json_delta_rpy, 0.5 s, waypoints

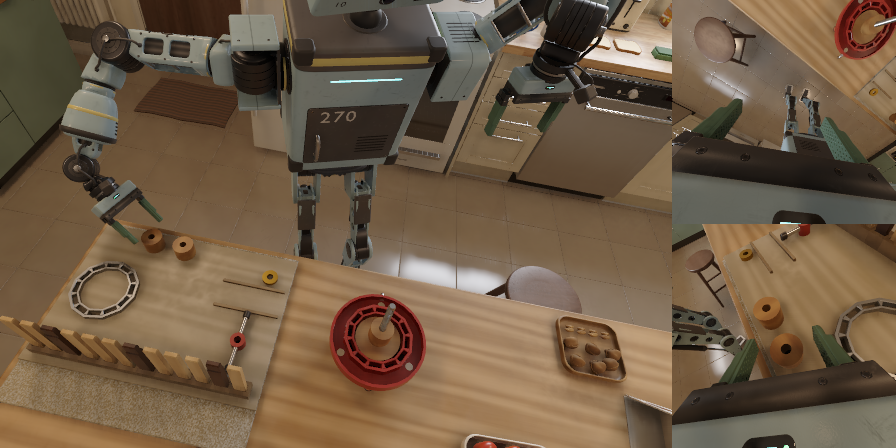R 197 -571 88, 50 58 -64, 76 -65 1, 76. L 352 251 495, 0 0 -100, 0 -100 0, 110. Base. Camera 909 -281 986, -58 19 -79, 20 98 9

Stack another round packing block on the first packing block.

{"right": {"position": {"x": -1.1, "y": 3.4, "z": -47.3}, "rotation": {"roll": -0.6, "pitch": 0.3, "yaw": 0.1}}, "base": {"forward": -0.2, "left": -0.1, "turn_left": 0.0}}
